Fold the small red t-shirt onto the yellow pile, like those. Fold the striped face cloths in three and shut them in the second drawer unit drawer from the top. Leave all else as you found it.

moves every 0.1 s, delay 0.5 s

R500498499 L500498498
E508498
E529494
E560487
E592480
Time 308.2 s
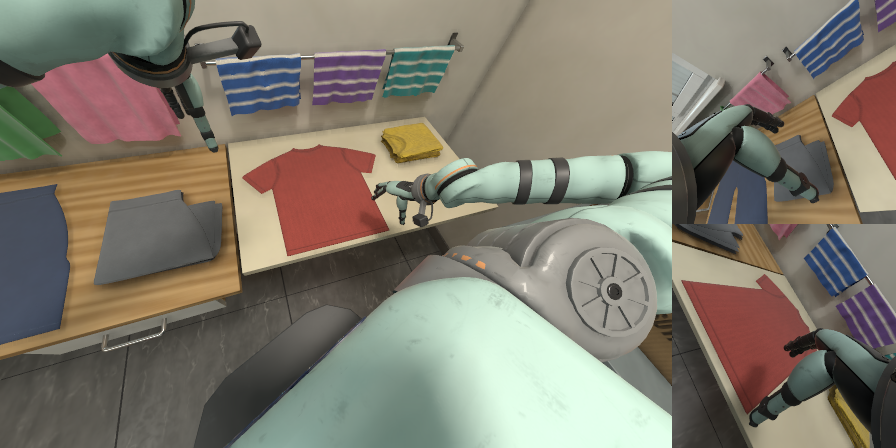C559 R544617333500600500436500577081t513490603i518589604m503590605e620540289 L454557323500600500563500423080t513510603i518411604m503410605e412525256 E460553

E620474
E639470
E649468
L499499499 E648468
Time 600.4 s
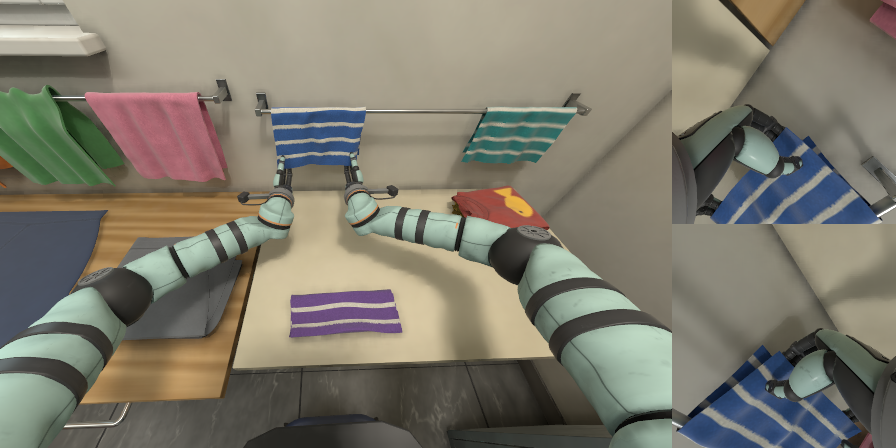C548 R513587386485441580489581558014t513524605i517551606m503549606e575572296 L466589385504441581498419441015t513476604i518446605m504450605e418583283 E497534

Rt500506500 Lt500495500i500504500m500505500
Rt500507499 Lt500495500i500505500m500504500
Rt500509497m501496498 Lt500494500i500505500
Rt501516494i499490496m501493497 Lt500492499i500506499
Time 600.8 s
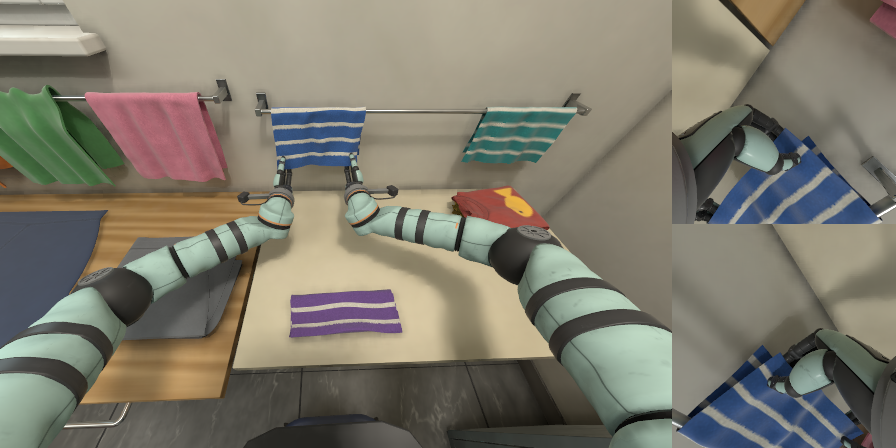C548 R513587386485441580489581558001t513530605i517545606m503542605e575572296 L466589385504441581498419441006t513472605i518451605m504455605e418583283 E497534

Rt502523491i498486494m501491496 Lt500496499i500507498
Rt502523491 Lt500489497m500505498
Lt501481493i499510496m500508496
Rt501523491i497486494 Lt502474489i498513494m501510494
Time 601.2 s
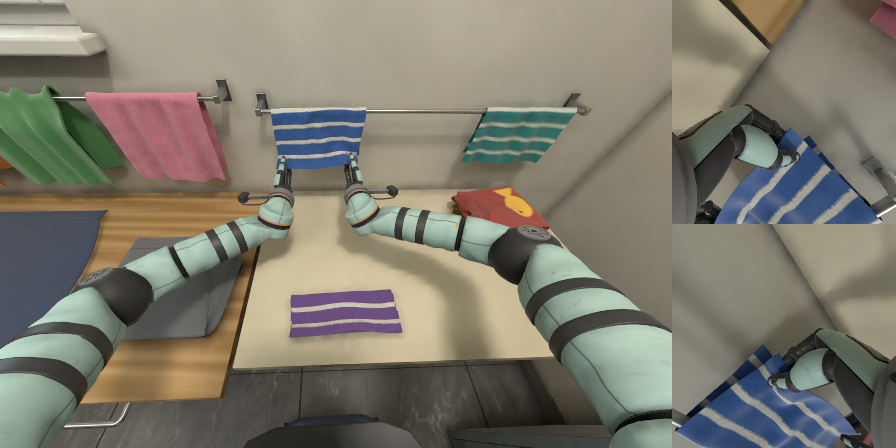C548 R513587386485441580489581558000t513531606i518542606m503540606e575572296 L466589385504441581498419441000t513469606i518455606m504459606e418583283 E497534

Rt501523490 Li498513494
Rm501494496
Ri499486493 Li499513494
hold
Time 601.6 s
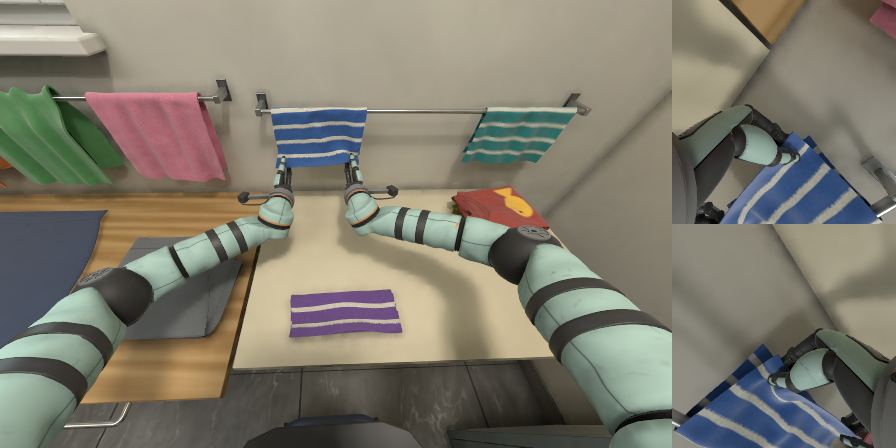C548 R513587386485441580489581558000t514532605i520542605m504538606e575572296 L466589385504441581498419441000t513469606i518458606m503458607e418583283 E497534

hold
Ri498485493
hold
Lt502475490
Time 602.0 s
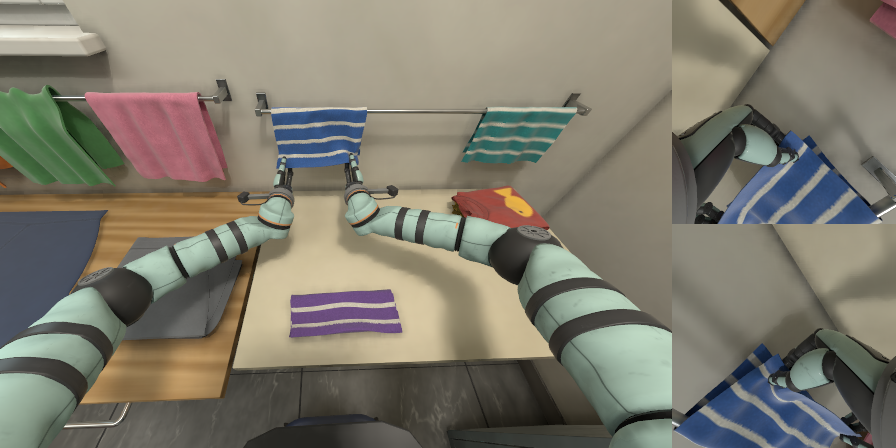C548 R513587386485441580489581558000t513532605i516542605m503537605e575572296 L466589385504441581498419441000t511468606i515458605m501459607e418583283 E497534

hold
hold
Lt502474490
Li496513494
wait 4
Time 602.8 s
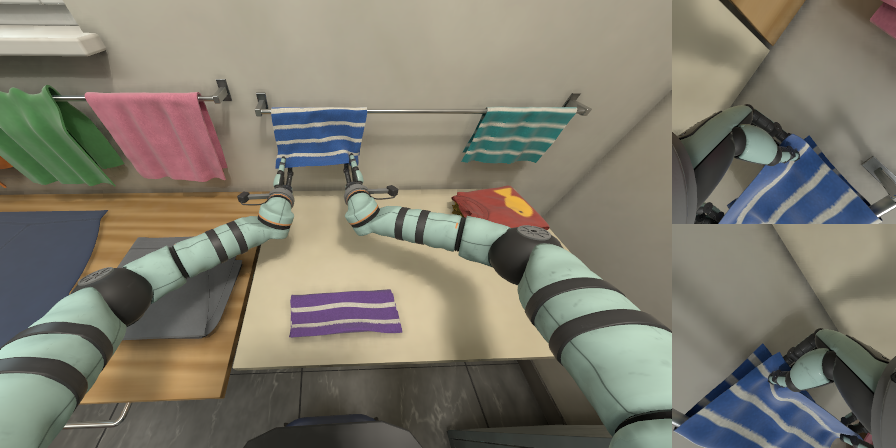C548 R513587386485441580489581558000t514533605i518542606m503537605e575572296 L466589385504441581498419441000t513467606i520459605m501459607e418583283 E497534

R501495495 L500494495499500500500
R501491490499500500500 L500489490498500500500
R501487485497500500500 L500484485498500500500
R501484482497500499500 L500480481497500500500
R502483481497501499500 L501479479497500500500
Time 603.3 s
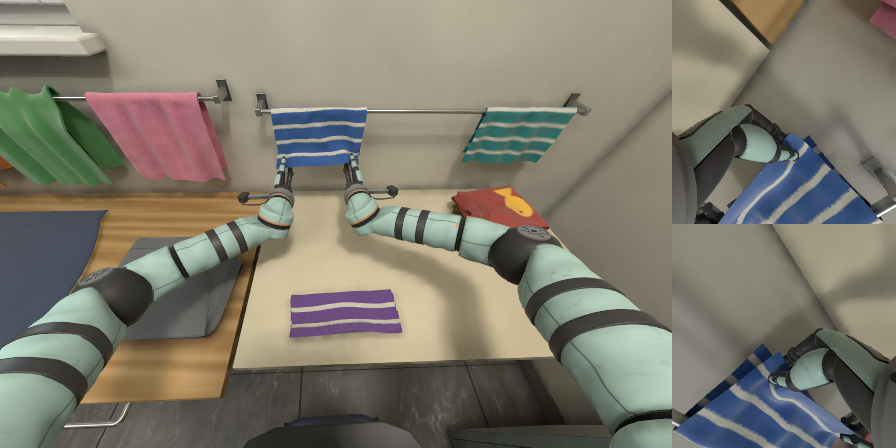C548 R513587386485441580489581558000t514533605i518542606m503537605e575572296 L466589385504441581498419441000t513467606i517458606m501459607e418583283 E497534

R503483481496501500500e511488500 L501480479497500500500
R502482480496500500500 L501480480496500500500
R502481480496500499500 L501480479495500500500
R503480479495500499500 L502480479495501500500
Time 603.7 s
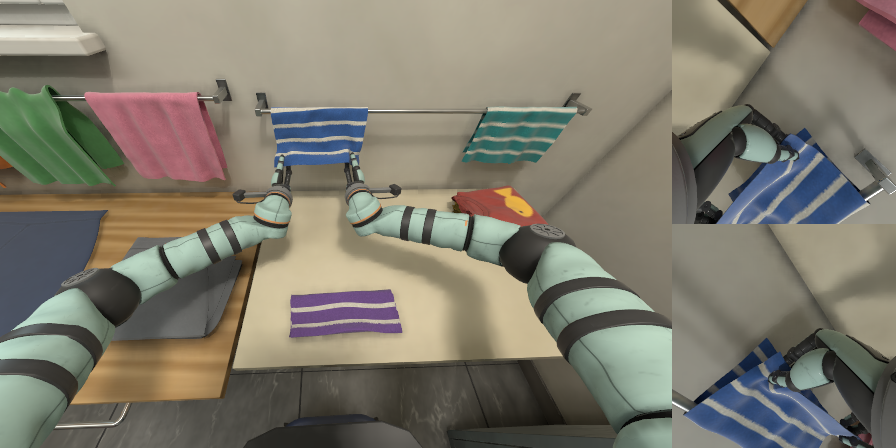C548 R513583381485444582490583555000t514533605i518542606m503537605e580570295 L466583379504445583497417445000t513467606i517458605m501459607e413581282 E497534

R503480479495500499500 L502480479495501500500e492488500
R503480479495500499500 L502481479495500500500
R503481478495500499500 L502481478495500500500
R504483477495500499500 L503482477494501500500
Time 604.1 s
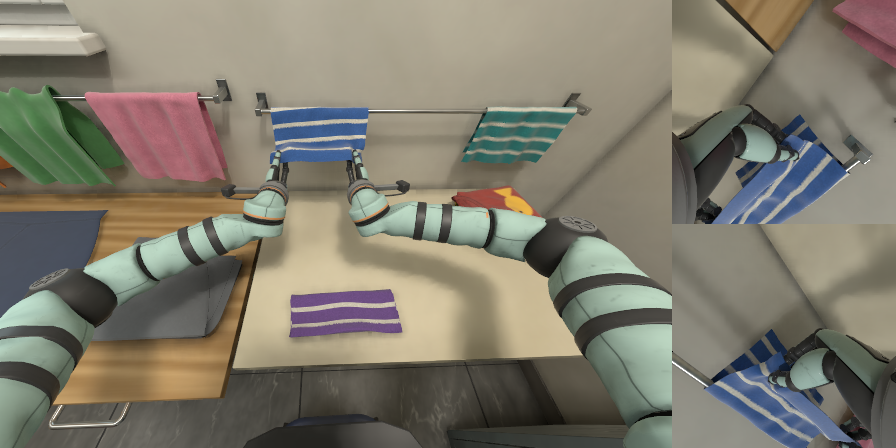C548 R514576373485450585491587549000t514533605i518542606m503537605e586565295 L467576370504450587497413450000t513467606i517458605m501459607e407579280 E497534

R504484477494500499500 L503484477494501501500
R505484476494500499500 L503485477494501501500
R505485476495501499500 L503485476494501500500
R505485476495501499500 L504485475495501500500
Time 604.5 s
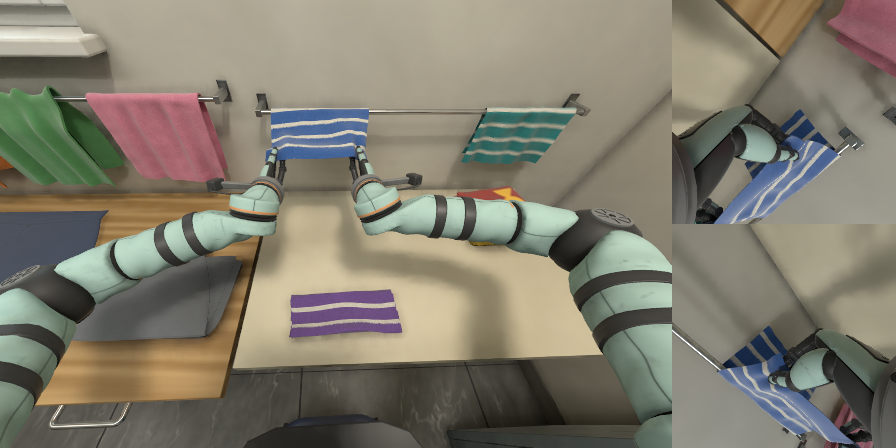C548 R515568364483458589492591542000t514533605i518542606m503537605e591560294 L468569362505458590497409458000t513467606i517458605m501459606e404575280 E497534

R506486476494500499500 L504486475495500500500
R506487476494500500500 L504487475494500500500
R506489476495501500500 L505488476494501500500
R505491480496501499500 L504491481496501500500
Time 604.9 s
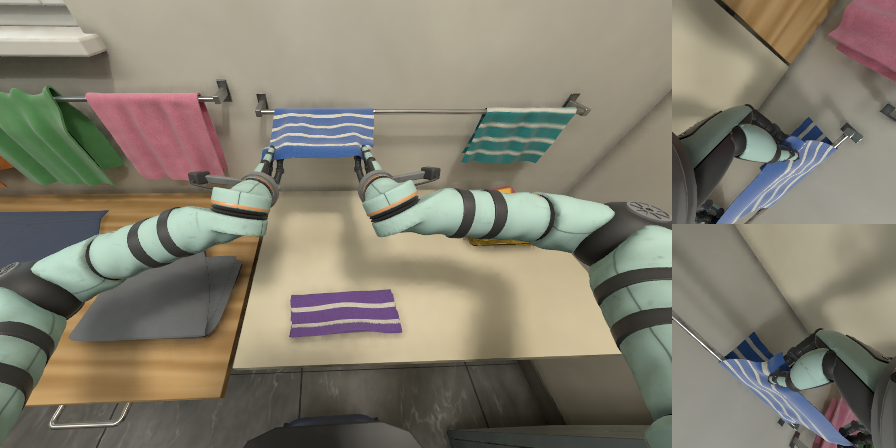C548 R517563353483466592494594534000t514533605i518542606m503537605e594555293 L469563351508466594497406467000t513467606i517458605m501459606e402572280 E497534

R504493486497500499500 L503494486497500500500
R502495493498500500500 L502495492
hold
R500499499
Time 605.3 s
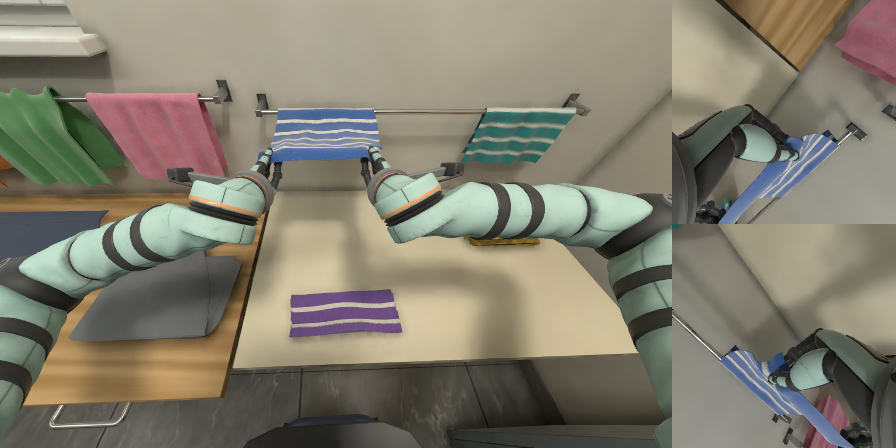C548 R520558343482474595495597525000t514533605i518542605m503537605e597551291 L471558341509475596497403475000t513467606i517458605m501459606e403570282 E497534

hold
hold
hold
hold
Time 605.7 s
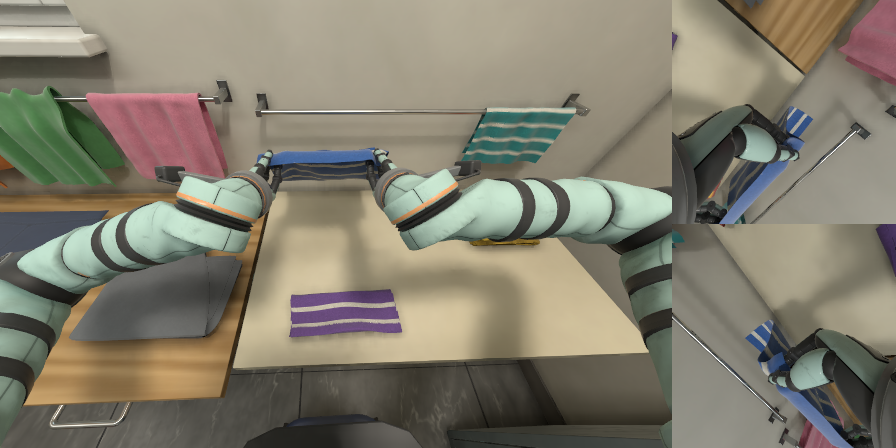C548 R520557340482477596496597522000t514533605i518542605m503537605e598549291 L472557337510477597497403477000t513467606i517458605m501459606e404569283 E497534

hold
hold
B495500500
B484499500
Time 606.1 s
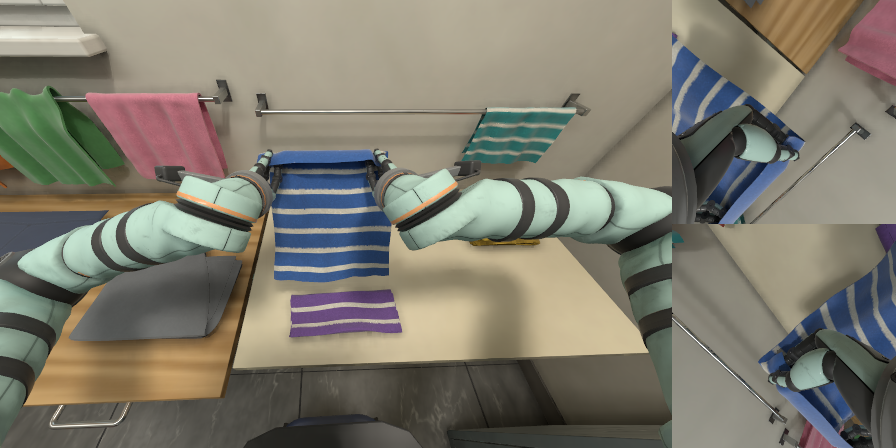C548 R520557340482477596496597522000t514533605i518542605m503537605e598549291 L472557337509477597497403477000t513467606i517458605m501459606e404569283 E497534

B472497500
B460496500
B450495500
R501497496 B443494500
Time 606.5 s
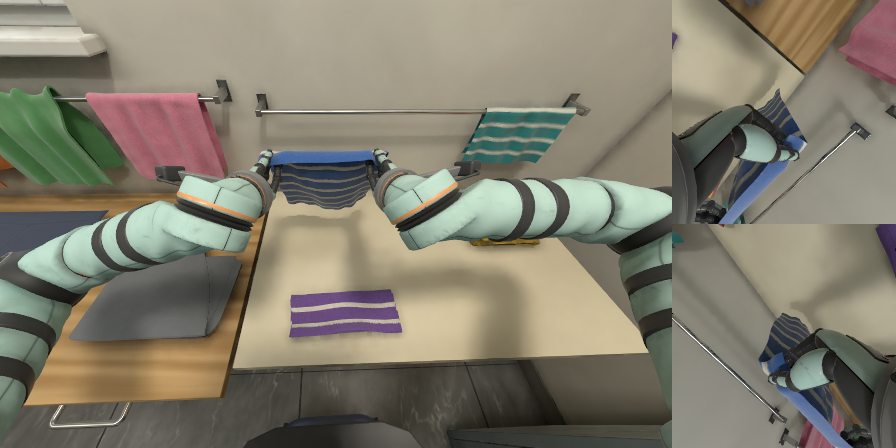C548 R521557339482478596496597522000t514533605i518542605m503537605e598549290 L472557337509477597497403478000t513467606i517458605m501459606e404569282 E497534

B440494501
B439495501
B441495500
B446495500
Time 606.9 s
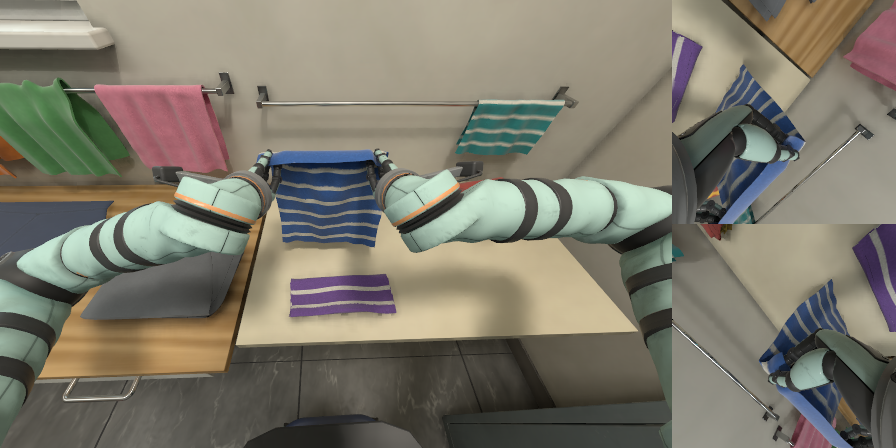C548 R521557339482477596496597522000t514533605i518542605m503537605e598548290 L472556336509477597497403477000t513467606i517458605m501459606e404569282 E497534

B454495500
B464496500
B476498500
B489499500
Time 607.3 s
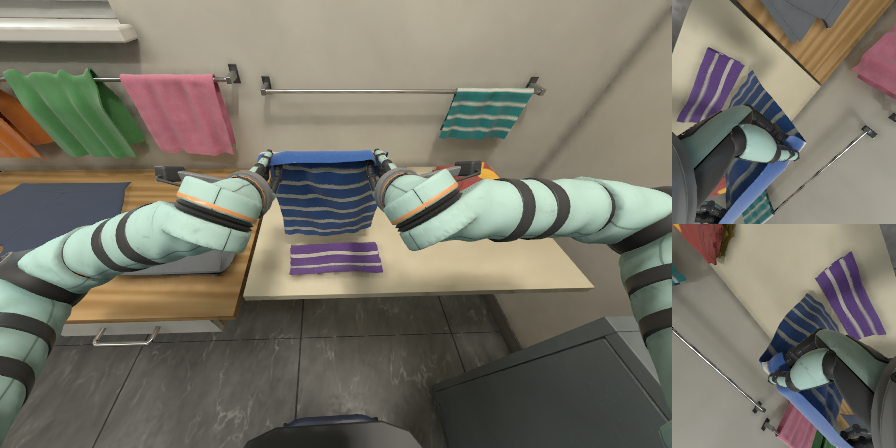C548 R521557340482477596496597523000t514533605i518542605m503537605e598549292 L472557338509477597497403477000t513467606i517458605m501459606e404569283 E497534

hold
hold
hold
hold
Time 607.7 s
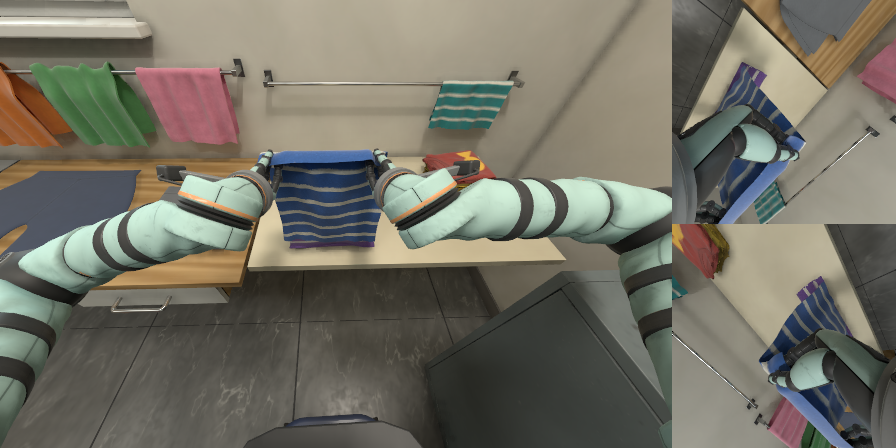C548 R520557341482477596496597523000t514533605i518542605m503537605e597549293 L472557338509477597497403477000t513467606i517458605m501459606e404570284 E497534

hold
hold
hold
L500499500
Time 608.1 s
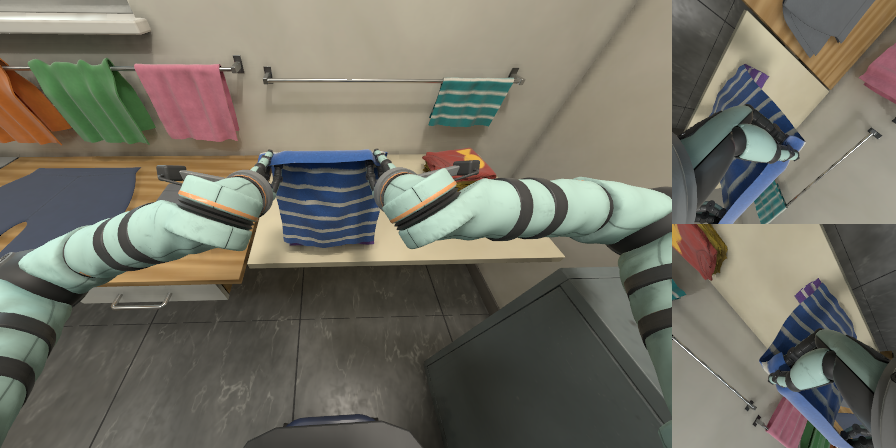C548 R521557340482478596496597522000t514533605i518542605m503537605e598549290 L472557337509477597497403478000t513467606i517458605m501459606e404569282 E497534

hold
hold
hold
hold
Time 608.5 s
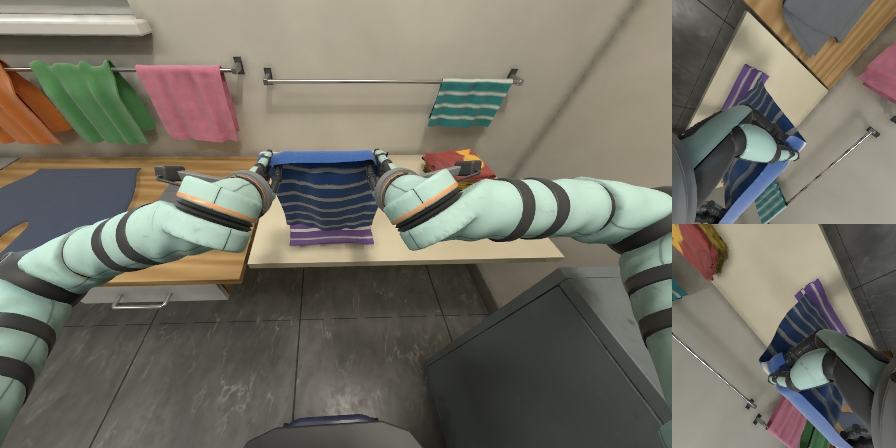C548 R521557340482477596496597522000t514533605i518542605m503537605e598549291 L472557338509477597497403477000t513467606i517458605m501459606e404569283 E497534

hold
hold
hold
R500498498
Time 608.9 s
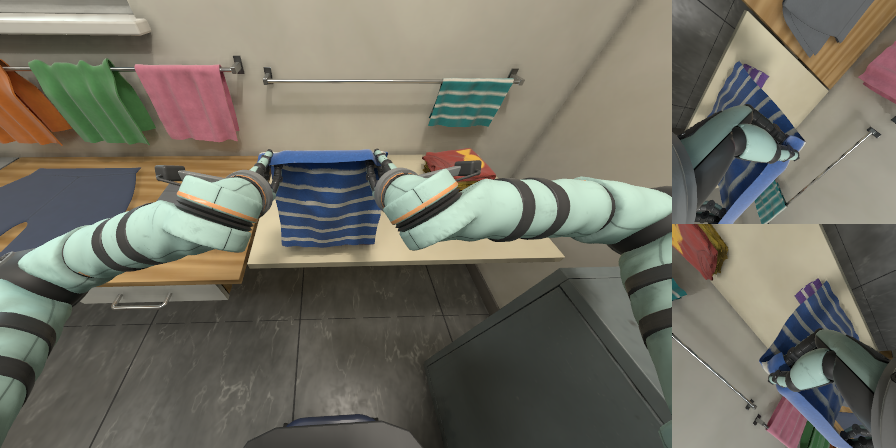C548 R521557339482477596496597522000t514533605i518542605m503537605e598549291 L472557337509477597497403477000t513467606i517458605m501459606e404569283 E497534

hold
hold
R501498495499500500500 L500498494499500500500
R502498490498500500500 L501498490498500500500
